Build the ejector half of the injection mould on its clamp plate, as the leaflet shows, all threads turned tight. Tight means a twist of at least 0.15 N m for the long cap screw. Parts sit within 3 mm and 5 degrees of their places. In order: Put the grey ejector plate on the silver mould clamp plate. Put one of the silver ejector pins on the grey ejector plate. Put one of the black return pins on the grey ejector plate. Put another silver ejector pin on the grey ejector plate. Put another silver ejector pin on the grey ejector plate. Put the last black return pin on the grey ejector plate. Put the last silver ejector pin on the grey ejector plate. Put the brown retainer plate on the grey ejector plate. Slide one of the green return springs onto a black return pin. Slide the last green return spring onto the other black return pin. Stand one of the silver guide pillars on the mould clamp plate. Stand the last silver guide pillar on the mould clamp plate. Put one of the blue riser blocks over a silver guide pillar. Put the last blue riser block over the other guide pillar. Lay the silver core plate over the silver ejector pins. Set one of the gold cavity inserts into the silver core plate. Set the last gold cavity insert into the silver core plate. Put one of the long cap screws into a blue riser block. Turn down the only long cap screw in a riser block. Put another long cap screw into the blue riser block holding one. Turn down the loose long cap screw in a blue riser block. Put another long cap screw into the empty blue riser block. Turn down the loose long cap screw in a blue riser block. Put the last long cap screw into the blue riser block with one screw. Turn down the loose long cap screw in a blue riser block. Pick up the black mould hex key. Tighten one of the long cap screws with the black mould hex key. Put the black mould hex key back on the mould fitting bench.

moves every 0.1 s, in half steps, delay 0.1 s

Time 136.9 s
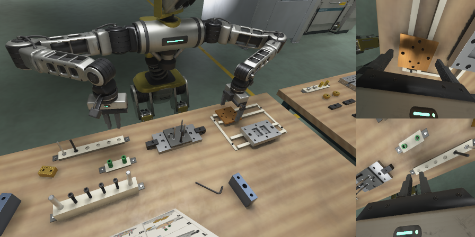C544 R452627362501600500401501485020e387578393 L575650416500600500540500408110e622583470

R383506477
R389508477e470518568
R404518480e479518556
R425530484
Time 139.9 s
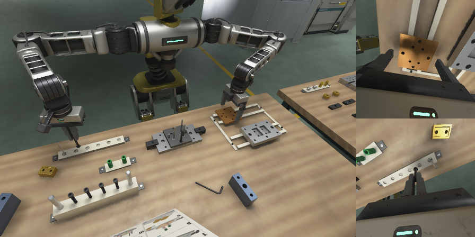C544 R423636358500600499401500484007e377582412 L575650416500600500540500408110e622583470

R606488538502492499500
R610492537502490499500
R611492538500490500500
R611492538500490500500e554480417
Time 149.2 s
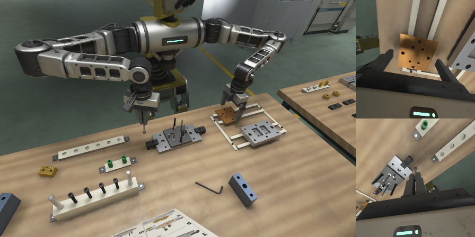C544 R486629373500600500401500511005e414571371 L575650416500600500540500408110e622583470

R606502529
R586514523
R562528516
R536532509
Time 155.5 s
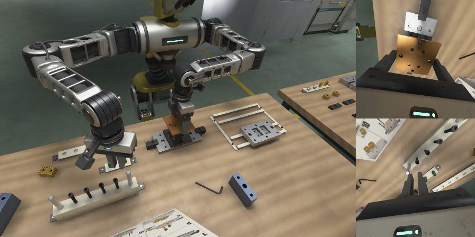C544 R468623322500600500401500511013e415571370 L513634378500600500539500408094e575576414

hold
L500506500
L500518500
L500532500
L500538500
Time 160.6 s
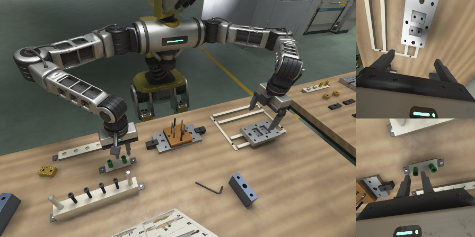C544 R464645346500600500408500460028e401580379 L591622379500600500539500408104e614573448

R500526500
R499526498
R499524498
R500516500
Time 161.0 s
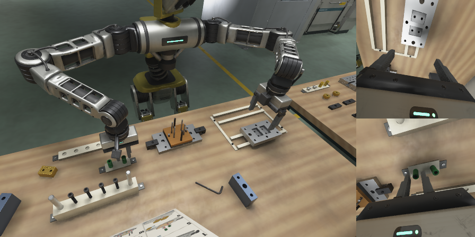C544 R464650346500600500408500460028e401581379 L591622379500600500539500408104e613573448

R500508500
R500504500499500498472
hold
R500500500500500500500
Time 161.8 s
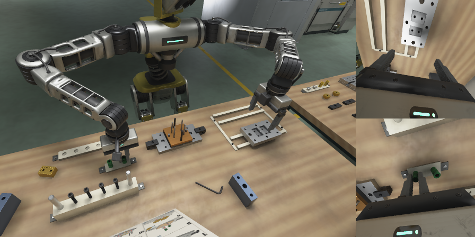C544 R464652346500600500408500460015e401582379 L591622379500600500539500408104e613573448

R518452509
R537442516
R562442529e538476474
R583448538e552474465
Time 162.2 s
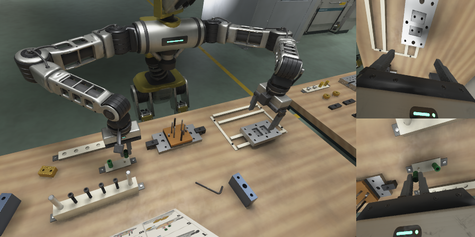C544 R469641348500600500408500460015e405578376 L591622379500600500539500408104e613573448

R596456545e568478460
R602460549e581478460
R603462547e589474463
R602460546
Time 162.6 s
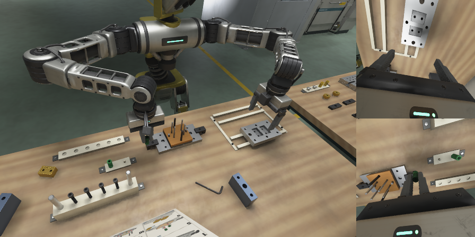C544 R490632358500600500408500460015e421573368 L591623379500600500539500408104e613573448

R596464545
R588472542
R575488535
R558504527
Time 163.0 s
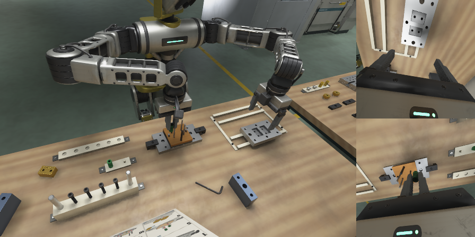C544 R510625367500600500408500460015e439569364 L591622379500600500539500408104e613573448

R534516516
R515520506
R504514502
hold
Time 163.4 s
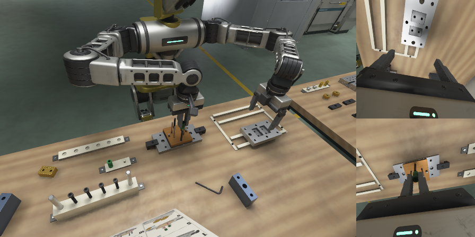C544 R516628370500600500408500460015e444570363 L591622379500600500539500408104e613573448

hold
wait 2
R500506500
R500510500
R500512500
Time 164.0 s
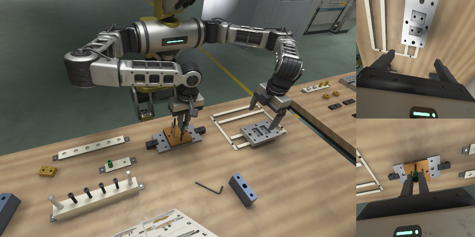C544 R516629370500600500408500460015e444571363 L591622379500600500539500408104e613573448

R500512500
R500510500
R500508500
hold
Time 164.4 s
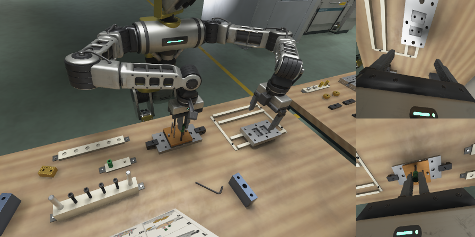C544 R516631370500600500408500460015e444572363 L591622379500600500539500408104e613573448

hold
hold
R500510500
R500524500
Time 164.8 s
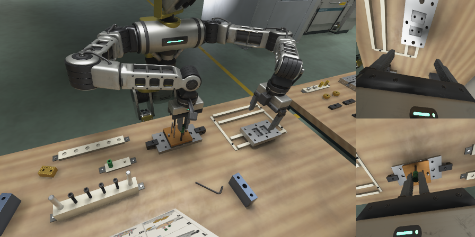C544 R516633370500600500408500460015e445573363 L591622379500600500539500408104e613573448

R500538500
R500544500
R500542500e504512499
R500536500
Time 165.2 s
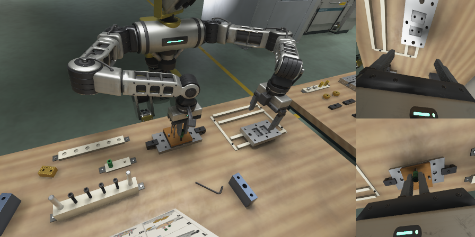C544 R516641370500600500408500460015e445576362 L591622379500600500539500408104e613573448

R500526500
R500516500
R500508500
hold
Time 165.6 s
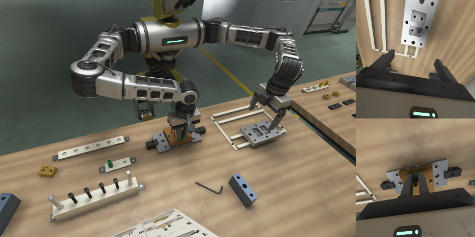C544 R516645370500600500408500460015e445578362 L591622379500600500539500408104e613573448

hold
R500502500500500500510
R500502500500500500508
hold
hold
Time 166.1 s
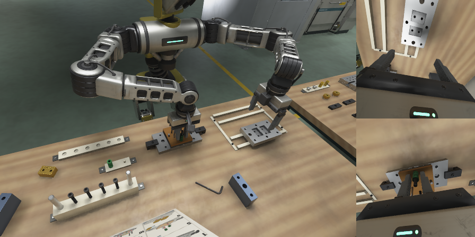C544 R516645370500600500408500460024e445578362 L591622379500600500539500408104e613573448

R500490500
R500474500
R496456498
R489442496
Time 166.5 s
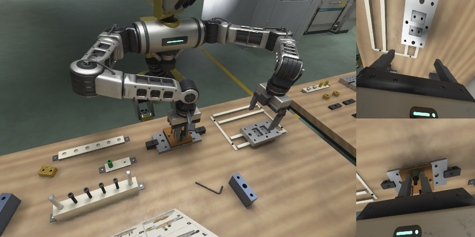C544 R516643370500600500408500460023e445577362 L591622379500600500539500408104e613573448

R471444487500500500505
R447460476
R422480465 L500500500
R404498455
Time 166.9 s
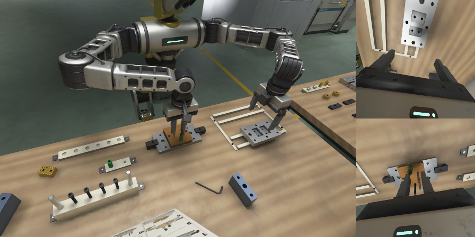C544 R508632366500600500408500460028e433572364 L591622379500600500539500408104e613573448

R391510449
R385514447e397508538
R385514447
R387512447
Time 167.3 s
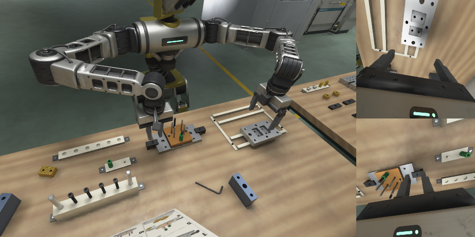C544 R485633356501600500408501460028e411574372 L591622379500600500539500408104e614573448

R387516447
R389518449
R405526456
R427536467
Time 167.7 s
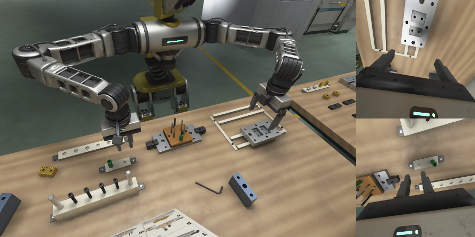C544 R464636346501600500408501460028e400577380 L591622379500600500539500408104e614573448

R453540477
R477536488
R492524496
hold
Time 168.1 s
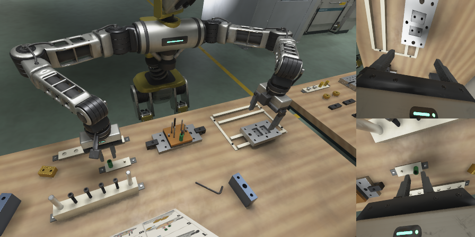C544 R452645341500600500408500460028e395580384 L591622379500600500539500408104e614573448

R500502500
hold
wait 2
R500510500
R500518500
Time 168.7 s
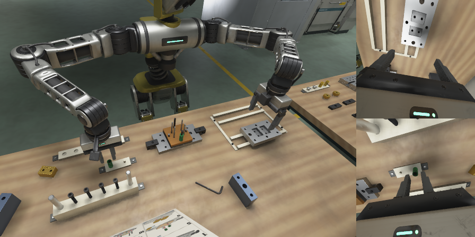C544 R452645341500600500408500460028e395580384 L591622379500600500539500408104e613573448

R500526500
R503526500
R502524499
R500516500
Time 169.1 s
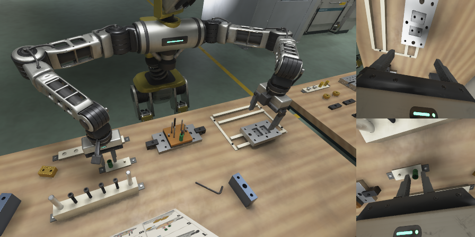C544 R452651341500600500408500460028e396582383 L591622379500600500539500408104e613573448

R498508501
R500502500500500500472
hold
R500500500
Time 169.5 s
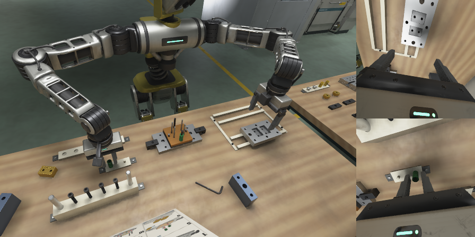C544 R452652341500600500408500460015e396582383 L591622379500600500539500408104e613573448

hold
R500498500
R500484500
R504466502
R516448513e500482500 Le500502500
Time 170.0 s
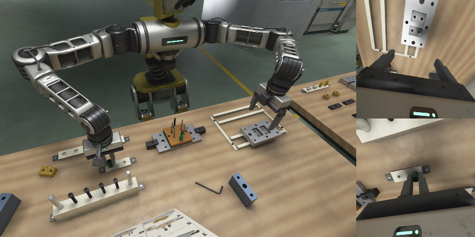C544 R452650341500600500408500460015e395581384 L591622379500600500539500408104e613573448

R531438526
R555442545
R575452560
R587460571
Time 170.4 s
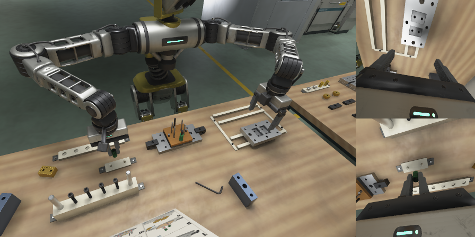C544 R459639346500600500408500460015e397578383 L591622379500600500539500408104e614573448

R591466573
R592468575e564474458
R592468575
R593468576
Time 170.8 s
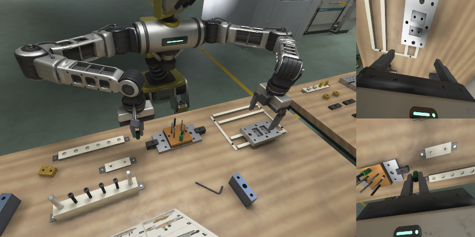C544 R480631364500600499408499460015e411573372 L591622379500600500539500408104e613573448

R592468575
R587472571
R582480565e593472478
R567496554
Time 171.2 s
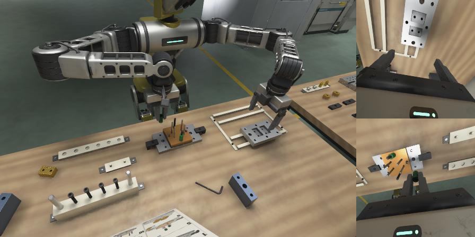C544 R497625377499600499408499460015e426569366 L591622379500600500539500408104e613573448

R549514540
R527524524
R513526510
R504516502
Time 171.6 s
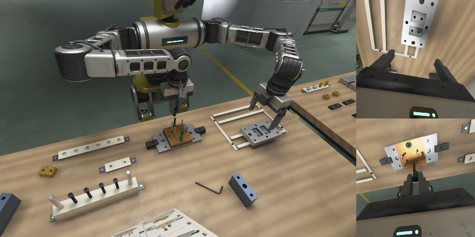C544 R509627386500600500408500460015e441568364 L591622379500600500539500408104e613573448

hold
R500500500
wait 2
R500504500
R499508498
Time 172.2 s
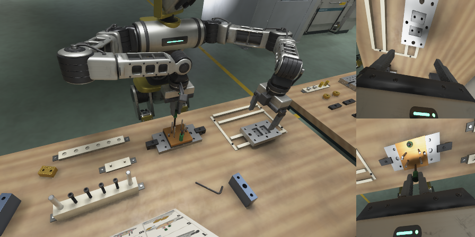C544 R509629386500600500408500460015e441569363 L591622379500600500539500408104e614573448

R499512498
R500512500
R500510500
R500508500
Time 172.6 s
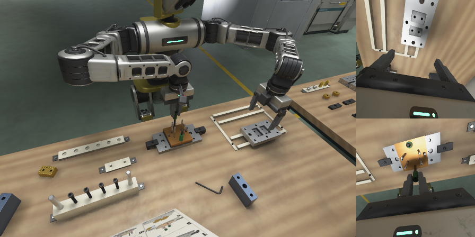C544 R509631386500600500408500460015e441570363 L591622379500600500539500408104e614573448

R500504500
hold
hold
R500510500
R500524500
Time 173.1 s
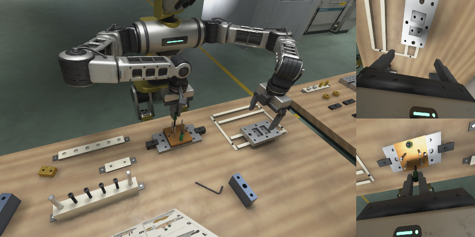C544 R509632386500600500408500460015e441570363 L591622379500600500539500408104e614573448

R500538500
R500544500
R500542500
R500536500
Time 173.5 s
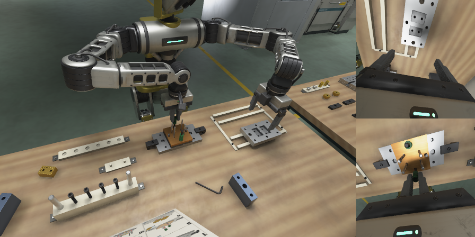C544 R509639386500600500408500460015e442574363 L591622379500600500539500408104e614573448

R500526500
R500516500
R500508500
hold
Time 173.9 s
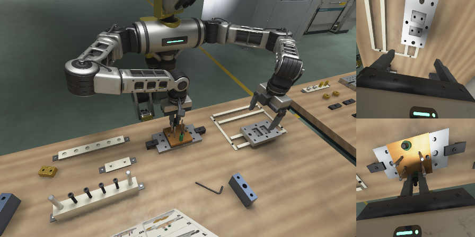C544 R509645386500600500408500460015e442577362 L591622379500600500539500408104e614573448

hold
R500500500
hold
hold
hold
R500500500500500500510
R500500500500500500508
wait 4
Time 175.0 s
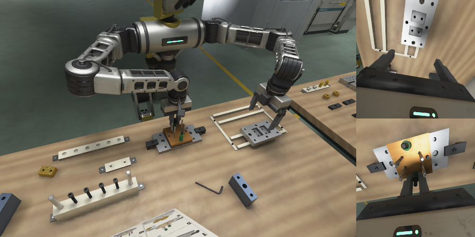C544 R509645386500600500408500460023e442577362 L591622379500600500539500408104e614573448

R500494500
R500482500
R499466498
R498448494
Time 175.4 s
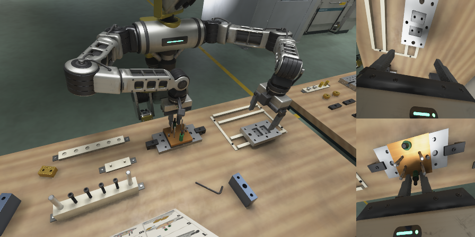C544 R509643386500600500408500460023e442576362 L591622379500600500539500408104e614573448

R492440484
R480444462
R468454438
R459466418
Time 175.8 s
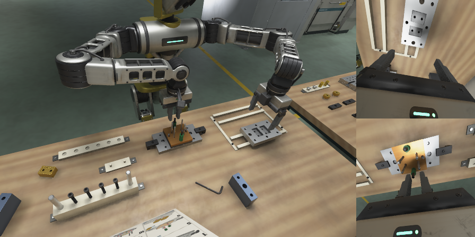C544 R506631381500600500408500460023e434571364 L591622379500600500539500408104e614573448

R450474404
R448480398
R448482398e456494515
R448484398
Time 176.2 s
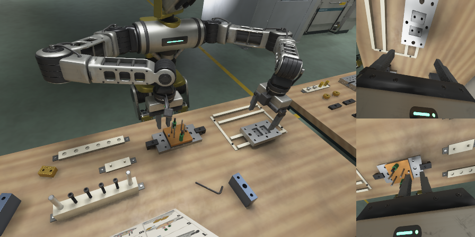C544 R497625363500600500408500460023e425571367 L591622379500600500539500408104e614573448

R448482398
R448482398
R449486400
R453490404
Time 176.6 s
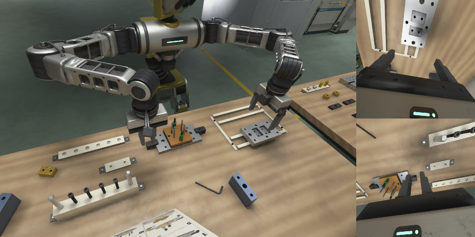C544 R485622342500600500408500460023e419571369 L591622379500600500539500408104e614573448

R457500416
R468516436
R479528455
R489530478
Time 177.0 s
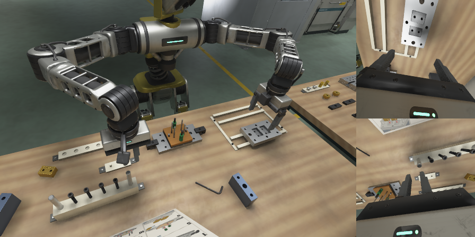C544 R476623323500600501408501460023e420573368 L591622379500600500539500408104e614573448

R496522493
R500512497
hold
hold
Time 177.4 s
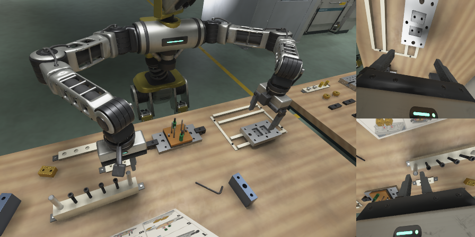C544 R475626321500600500408500460023e420574368 L591622379500600500539500408104e614573448

hold
hold
R501510502
R501520502
R498528501
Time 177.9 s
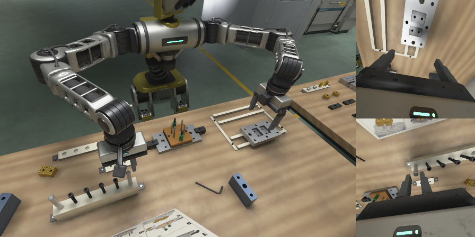C544 R475629321500600500408500460023e420575368 L591622379500600500539500408104e614573448

R499530498
R500526500
R500520500
hold
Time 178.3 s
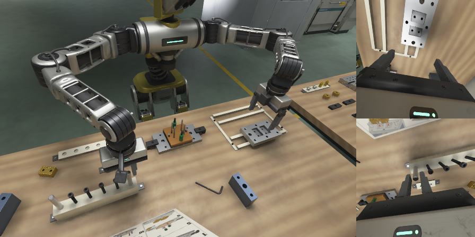C544 R475634321500600500408500460023e420577368 L591622379500600500539500408104e613573448

R500504500500500500477
R500500500
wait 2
R500498500
R500484500
